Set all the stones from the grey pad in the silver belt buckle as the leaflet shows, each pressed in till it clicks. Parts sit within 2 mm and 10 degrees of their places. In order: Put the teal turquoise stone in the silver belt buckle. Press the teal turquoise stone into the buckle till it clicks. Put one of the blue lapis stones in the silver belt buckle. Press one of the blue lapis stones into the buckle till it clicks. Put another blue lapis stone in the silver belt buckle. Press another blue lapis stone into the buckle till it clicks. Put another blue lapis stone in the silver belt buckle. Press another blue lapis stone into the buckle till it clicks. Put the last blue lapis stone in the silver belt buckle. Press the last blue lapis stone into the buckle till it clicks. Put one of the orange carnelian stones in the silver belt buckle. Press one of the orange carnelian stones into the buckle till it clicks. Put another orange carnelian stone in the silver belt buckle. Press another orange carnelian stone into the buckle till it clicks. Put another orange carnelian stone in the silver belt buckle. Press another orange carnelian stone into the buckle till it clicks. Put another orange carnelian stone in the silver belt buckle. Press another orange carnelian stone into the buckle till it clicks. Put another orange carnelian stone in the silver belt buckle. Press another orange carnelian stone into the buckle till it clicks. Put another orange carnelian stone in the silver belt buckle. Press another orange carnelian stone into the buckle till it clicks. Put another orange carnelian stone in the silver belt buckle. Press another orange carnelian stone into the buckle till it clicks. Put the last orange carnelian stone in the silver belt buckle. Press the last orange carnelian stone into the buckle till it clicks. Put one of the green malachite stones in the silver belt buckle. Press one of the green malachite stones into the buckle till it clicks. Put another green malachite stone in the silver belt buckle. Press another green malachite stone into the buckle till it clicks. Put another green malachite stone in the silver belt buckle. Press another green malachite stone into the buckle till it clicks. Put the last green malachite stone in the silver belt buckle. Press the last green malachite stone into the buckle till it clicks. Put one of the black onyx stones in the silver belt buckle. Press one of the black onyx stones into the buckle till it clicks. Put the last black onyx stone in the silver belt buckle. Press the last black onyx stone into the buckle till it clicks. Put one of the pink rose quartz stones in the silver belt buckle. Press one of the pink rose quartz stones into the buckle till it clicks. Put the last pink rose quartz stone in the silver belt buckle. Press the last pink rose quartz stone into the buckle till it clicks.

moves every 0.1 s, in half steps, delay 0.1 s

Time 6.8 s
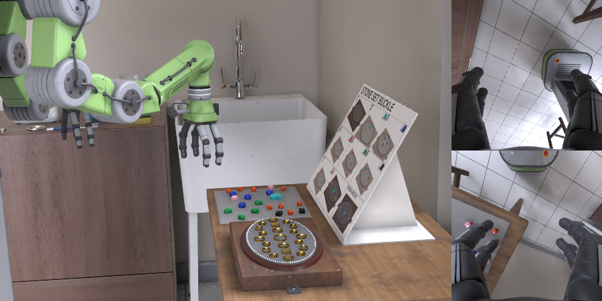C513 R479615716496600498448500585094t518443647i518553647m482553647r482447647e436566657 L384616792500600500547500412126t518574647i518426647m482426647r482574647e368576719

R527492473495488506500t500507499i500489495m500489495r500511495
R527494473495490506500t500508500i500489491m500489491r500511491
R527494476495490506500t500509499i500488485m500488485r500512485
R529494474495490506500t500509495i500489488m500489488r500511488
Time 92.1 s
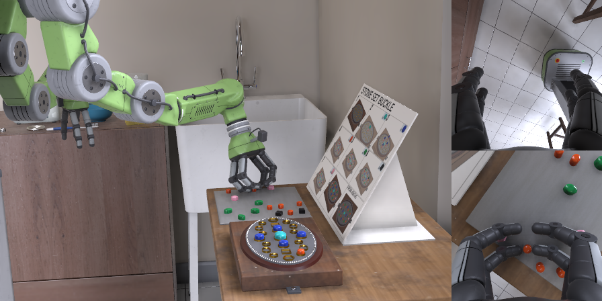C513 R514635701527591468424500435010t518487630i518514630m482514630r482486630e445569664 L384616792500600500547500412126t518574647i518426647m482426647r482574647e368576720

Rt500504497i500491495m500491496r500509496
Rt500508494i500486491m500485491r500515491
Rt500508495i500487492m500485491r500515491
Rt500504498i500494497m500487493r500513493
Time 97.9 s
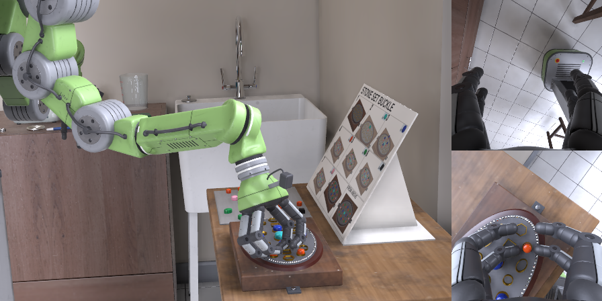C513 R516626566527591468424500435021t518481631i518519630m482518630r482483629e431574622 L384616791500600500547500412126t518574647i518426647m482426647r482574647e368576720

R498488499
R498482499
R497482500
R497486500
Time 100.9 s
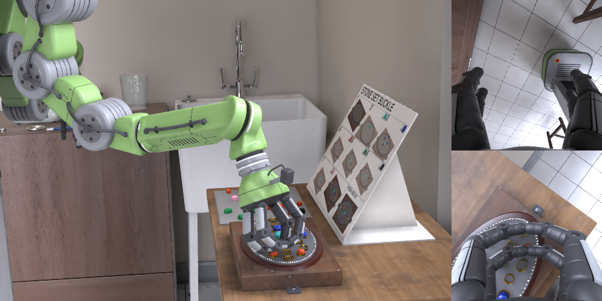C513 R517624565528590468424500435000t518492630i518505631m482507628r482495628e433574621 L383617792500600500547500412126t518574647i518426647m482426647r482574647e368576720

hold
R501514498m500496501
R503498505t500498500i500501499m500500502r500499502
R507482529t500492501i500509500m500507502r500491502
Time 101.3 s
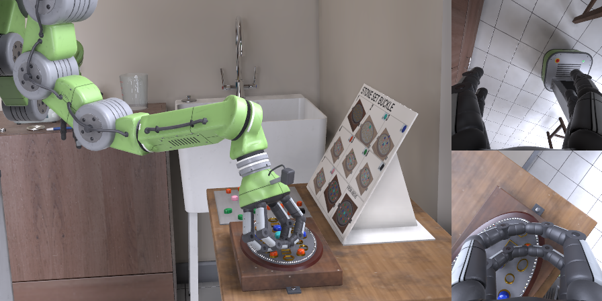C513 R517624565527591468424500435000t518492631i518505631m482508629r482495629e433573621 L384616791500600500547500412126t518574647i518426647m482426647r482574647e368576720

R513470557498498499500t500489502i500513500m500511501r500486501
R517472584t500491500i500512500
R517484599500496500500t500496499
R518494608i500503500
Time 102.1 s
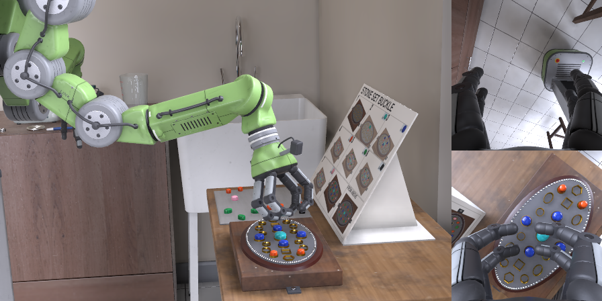C513 R525619603529590468427499432021t518481631i518518631m482519630r482481630e431573629 L384616791500600500547500412126t518574647i518426647m482426647r482574647e368576720

R522500606502496501500
R522498606500496500500
R521500604501496498500
R521498604503496500500
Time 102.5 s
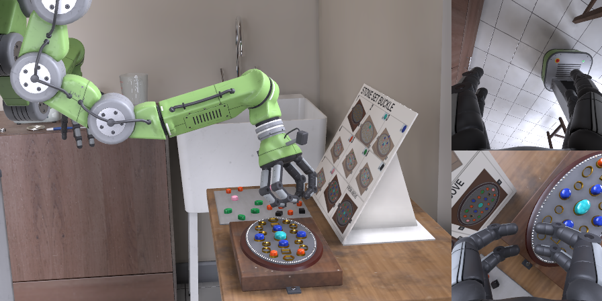C513 R530619625529590469428499430021t518481631i518518631m482519630r482481630e436572634 L384616791500600500547500412126t518574647i518426647m482426647r482574647e368576720

R521498604503496500500
R521500604501494498500
R519504603
R519510603502496501500
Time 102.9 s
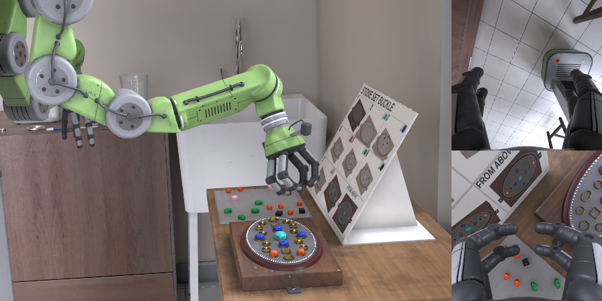C513 R535620647531590470430499428021t518481631i518518631m482519630r482481630e443571641 L384616791500600500547500412126t518574647i518426647m482426647r482574647e368576720

R519518600502496501500
R516530588503496500500
R513540567501496498500
R505542538501496498500
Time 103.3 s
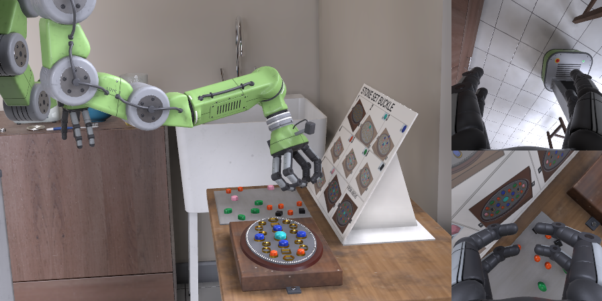C513 R539626665530590470432499427021t518481631i518518631m482519630r482481630e451569649 L384616792500600500547500412126t518574647i518426647m482426647r482574647e368576719

R502536517
R500520503503498500500
hold
hold
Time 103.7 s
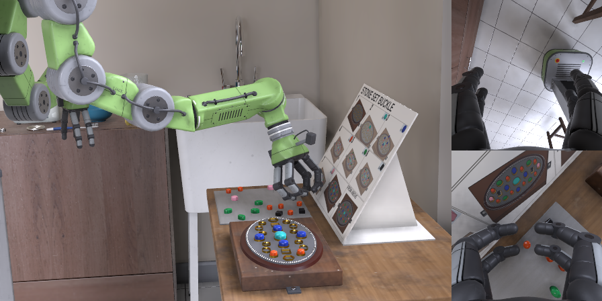C513 R539631668531591471433499426021t518481631i518518631m482519630r482481630e451570650 L384616791500600500547500412126t518574647i518426647m482426647r482574647e368576719

hold
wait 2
R498500496
hold
hold
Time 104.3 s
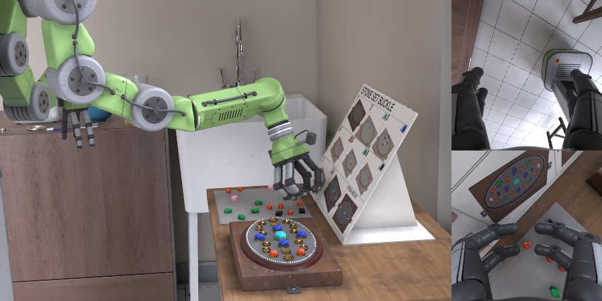C513 R539631667531591471433499426021t518481631i518518631m482519630r482481630e451570650 L384616791500600500547500412126t518574647i518426647m482426647r482574647e368576719

hold
R501508498
R501518498
R501522498
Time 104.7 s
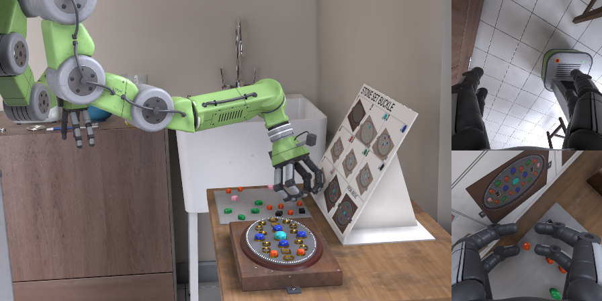C513 R539633667531591471433499426021t518481631i518518631m482519630r482481630e452571650 L384616791500600500547500412126t518574647i518426647m482426647r482574647e368576719

R501518498
hold
R497504497
R497502497
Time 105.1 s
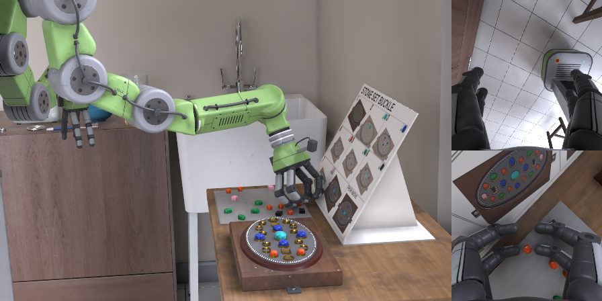C513 R540635667531591471433500426021t518481630i518518631m482518630r482481630e452571650 L384616791500600500547500412126t518574647i518426647m482426647r482574647e368576719

hold
Rt500504500i500497500m500498501r500502501
Rt500506500i500495500m500496500r500504500
Ri500495500m500495500r500505500
Rt500504500i500495500m500495500r500505500
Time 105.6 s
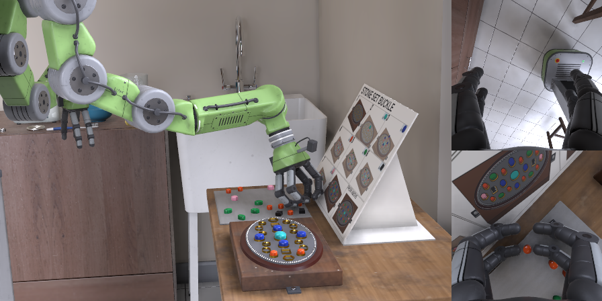C513 R540635667531591472433500426011t518487630i518514631m482515630r482484630e452571650 L384616791500600500547500412126t518574647i518426647m482426647r482574647e368576719

Rm500496501r500504501
Rt500502498i500494497m500495498r500505498
Rt500505496i500489493m500489494r500511494
Rt500507494i500487491m500486491r500514491
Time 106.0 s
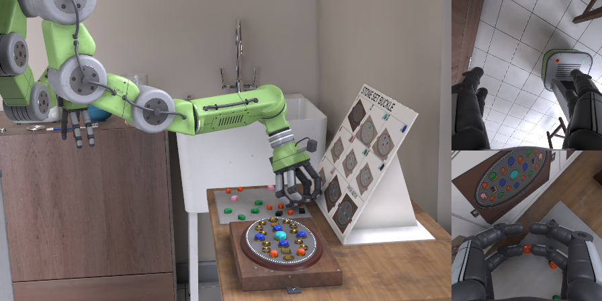C513 R540635667531591471433500426001t518490629i518507628m482512630r482488629e452571650 L384616791500600500547500412126t518574647i518426647m482426647r482574647e368576720

R498498499t500504497i500492495m500489493r500511493
R498490499t500501500i500499500m500492496r500508496
R498478496t500497504i500507505m500499502r500501502
R497460487
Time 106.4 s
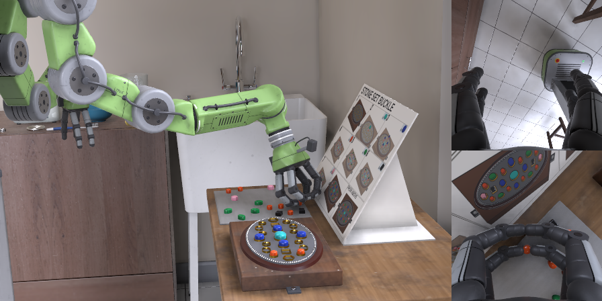C513 R539633667531591472433500426000t518491628i518506627m482512630r482487630e451571650 L384616791500600500547500412126t518574647i518426647m482426647r482574647e368576719

R493448474
R488442449r500503500
R482446424
R479460403m500497499r500503499
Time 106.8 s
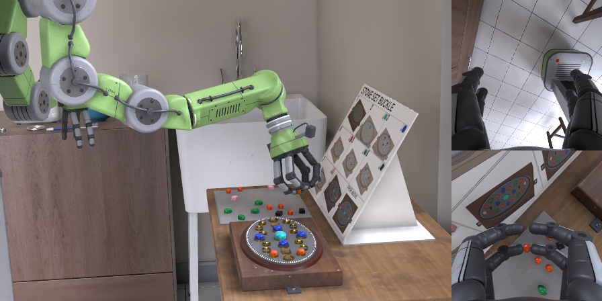C513 R537623658532591472433500426006t518489631i518511630m482513632r482487632e447570645 L384616792500600500547500412126t518574647i518426647m482426647r482574647e368576719

R476476396r500503498
R475490395m500497498r500504498
R475494395m500496498r500504498
R475498395r500504498
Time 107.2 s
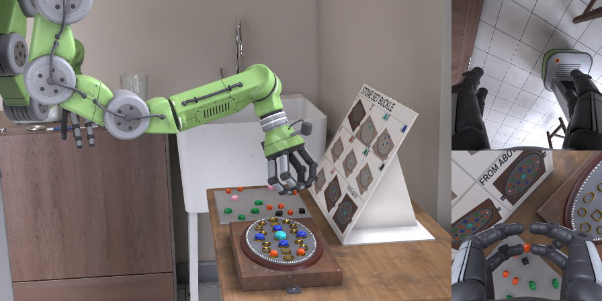C513 R532619636531591472433500426006t518489631i518511630m482513632r482488632e438572636 L384616791500600500547500412126t518574647i518426647m482426647r482574647e368576720

R476498396m500496498r500504497
R477504404
R482504418m500496497r500504497
R485510442m500495497
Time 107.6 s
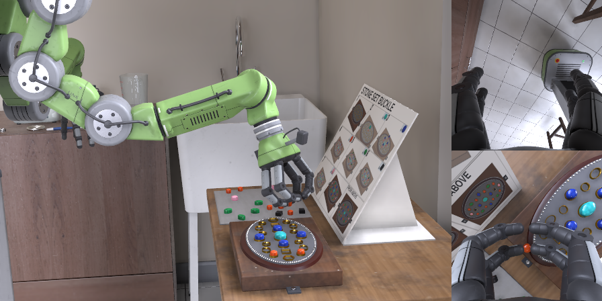C513 R528620617531591472433500426006t518489631i518511631m482513631r482488631e432574631 L384616791500600500547500412126t518574647i518426647m482426647r482574647e368576720

R489514463r500504498
R492512481m500495497r500505498
R498504493
hold
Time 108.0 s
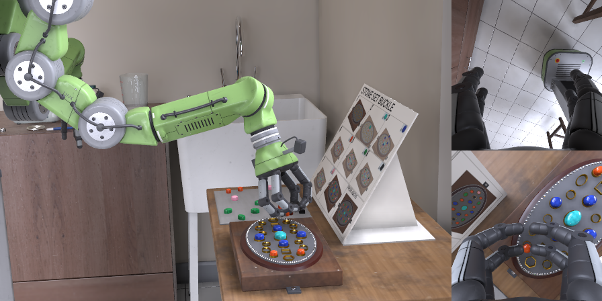C513 R527622612531591472433500426006t518489631i518511631m482512631r482488631e431574631 L384616791500600500547500412126t518574647i518426647m482426647r482574647e368576720

Rm500494497
hold
hold
R497508500
R496516499r500506497
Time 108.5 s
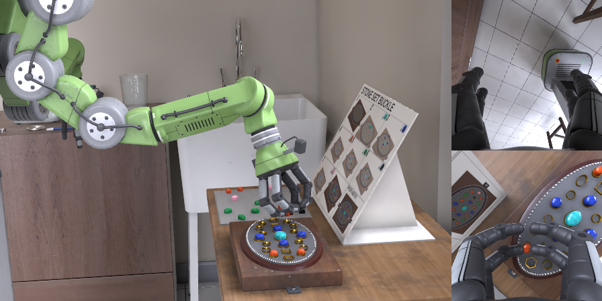C513 R527622612531591471433500426006t518489631i518511631m482512631r482488631e431574631 L384616791500600500547500412126t518574647i518426647m482426647r482574647e368576720

R497518497m500494497
R498514499
hold
Rm500493497
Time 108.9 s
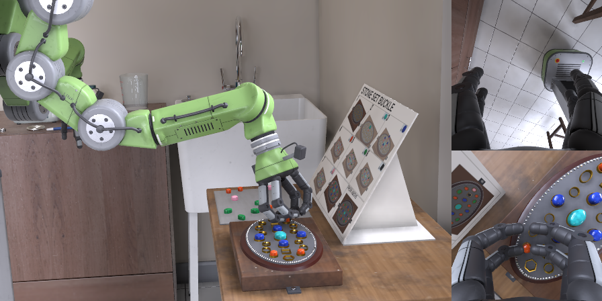C513 R527625612531591471433500426006t518489631i518511631m482512630r482488630e431575631 L384616791500600500547500412126t518574647i518426647m482426647r482574647e368576720

Rr500506498
hold
Rt500497500i500503500m500496497r500503498
Rt500492500i500508500m500502498r500498498
Rm500503498r500496498
R498502499m500504499r500496499
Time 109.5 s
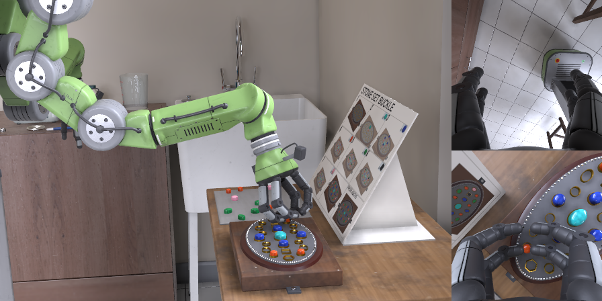C513 R527626612531591471433500426015t518484631i518516630m482513629r482487629e431575631 L384616791500600500547500412126t518574647i518426647m482426647r482574647e368576720

Rm500504500r500496501
Rm500504502r500496502
hold
R498492499
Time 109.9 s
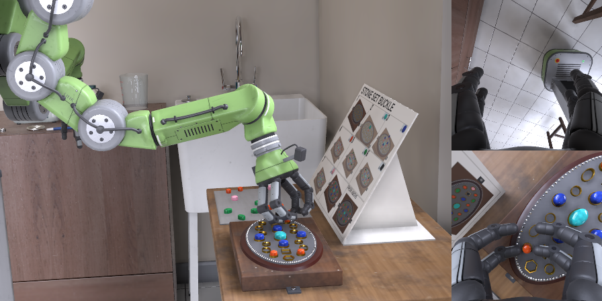C513 R527626612531591471433500426022t518481631i518519631m482517629r482482630e431575631 L384616791500600500547500412126t518574647i518426647m482426647r482574647e368576720

R498484499m500502501
R496480499
R496482499
R498488499
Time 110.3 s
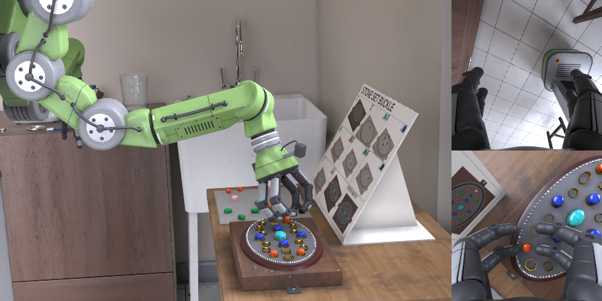C513 R527623612531591472433500426022t518481631i518519631m482519631r482481630e431575631 L384616791500600500547500412126t518574647i518426647m482426647r482574647e368576720

hold
hold
hold
Rt500505500i500495500m500495500r500505500
R501500498
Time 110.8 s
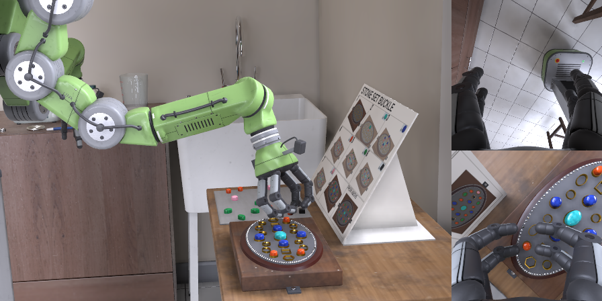C513 R527622612531591471433499426021t518481631i518519631m482519631r482481630e431574631 L384616791500600500547500412126t518574647i518426647m482426647r482574647e368576720

Rt500505500i500495500m500495500r500505500
Rt500503500i500495500m500495500r500505500
Rt500503500i500495500m500495500r500505500
R497500500t500503500i500495500m500495500r500505500
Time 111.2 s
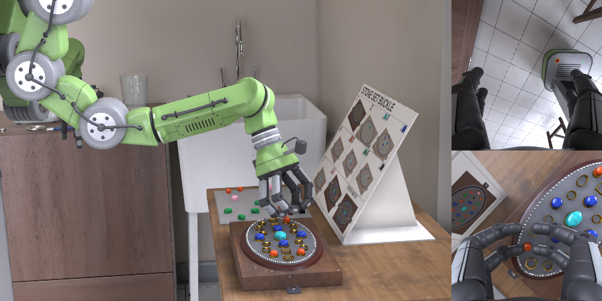C513 R527622612531591471433500426009t518487631i518513631m482513631r482488631e431574630 L384616791500600500547500412126t518574647i518426647m482426647r482574647e368576720

Rt500504500i500495500m500495500r500505500
R498502499t500504500i500495500m500495500r500505500
R500510497t500504500i500495500m500495500r500505500
R501518496t500504500
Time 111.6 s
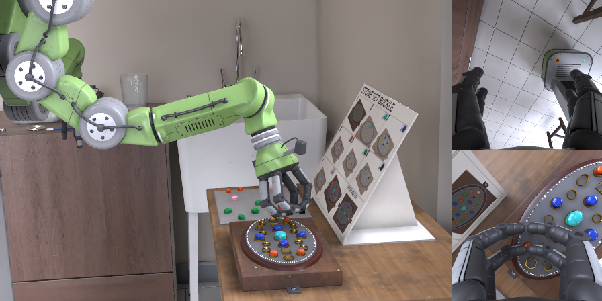C513 R527623612531591471433500426000t518492631i518507631m482507631r482493631e431575631 L384616791500600500547500412126t518574647i518426647m482426647r482574647e368576720

R501526496t500502498i500496498m500496498r500504498
R502534494t500503497i500494496m500493497r500507497
R502532494t500502498i500496497m500495499r500505499
Rt500502499r500504500
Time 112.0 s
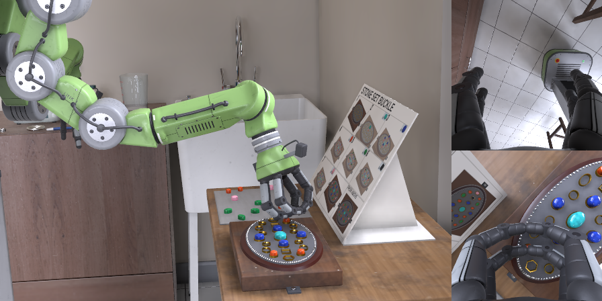C513 R528624611532590472433500426000t518493630i518505630m482507628r482494628e432575630 L383616792500600500547500412126t518574647i518426647m482426647r482574647e368576720

hold
hold
R498512499t500501499i500498498m500497501r500503501
R495496506t500495500i500505500m500503503r500496503
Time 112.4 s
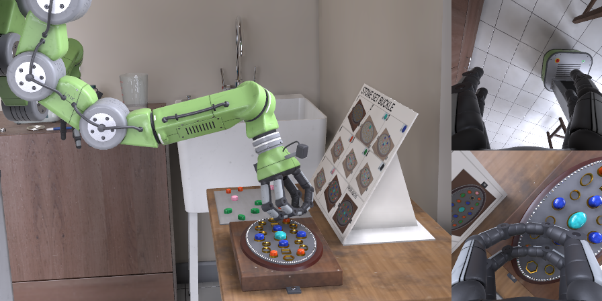C513 R528624611531591472433500426000t518493630i518505630m482507628r482494628e433575630 L384616792500600500547500412126t518574647i518426647m482426647r482574647e368576720

R490480528t500490500i500511500m500510502r500490502
R481468555498498499500t500490501i500512501m500512502r500488502
R471472580500496497500t500493500
R463484596r500495500
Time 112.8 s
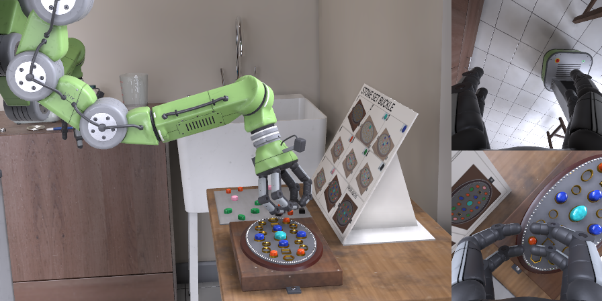C513 R526620619531591472434500425016t518483631i518516631m482516630r482485631e429574632 L385616791500600500547500412126t518574647i518426647m482426647r482574647e368576720

R461494602500496500500t500499500i500502500
R464498602
R466502602502496501500
R466502602502496501500
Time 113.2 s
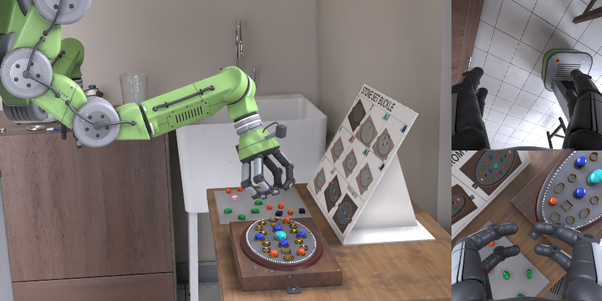C513 R518619640533590472436500424021t518481631i518518631m482519631r482481630e425574634 L384616792500600500547500412126t518574647i518426647m482426647r482574647e368576720

R466500602502494501500
R465498603
R464498602502496501500
R464500602502496501500
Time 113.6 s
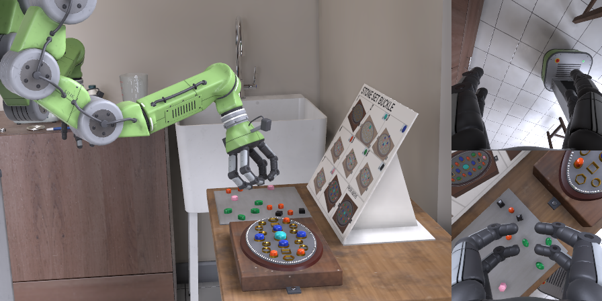C513 R511619662533590473438500422021t518481631i518519631m482519631r482481630e426574638 L384616791500600500547500412126t518574647i518426647m482426647r482574647e368576720

R464502602502496501500
R465504600502496501500
R465510600502494501500
R467518597
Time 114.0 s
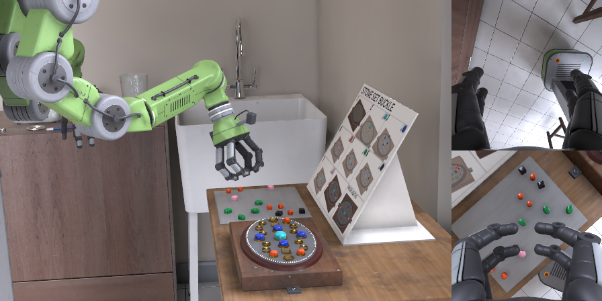C513 R504620683534590474440499420021t518481631i518519631m482519631r482481630e429573646 L384616792500600500547500412126t518574647i518426647m482426647r482574647e368576720

R470532584503496500500
R477540564503496500500
R485542537503496500500
R495534516
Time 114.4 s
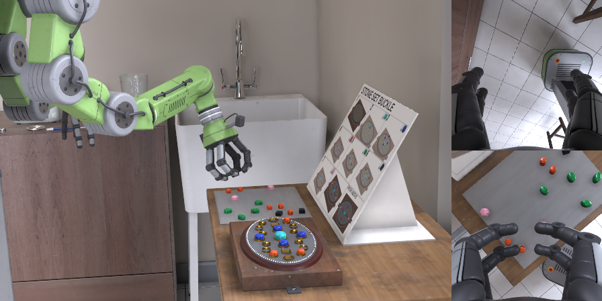C513 R499627699535590475443499418021t518481631i518519631m482519631r482481630e431574653 L384616792500600500547500412126t518574647i518426647m482426647r482574647e368576720

R499522502502498501500
hold
hold
hold
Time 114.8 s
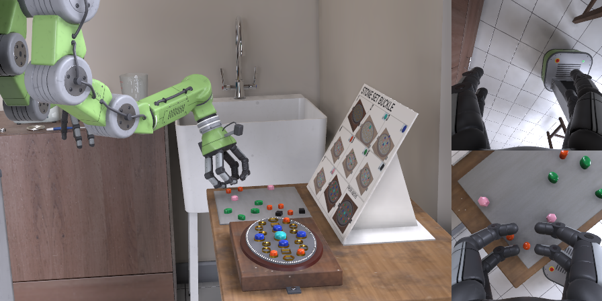C513 R498631700535591476443499418021t518481631i518519631m482519631r482481630e431575653 L384616791500600500547500412126t518574647i518426647m482426647r482574647e368576720

R498510499
R500520500
R501522498
R500518497
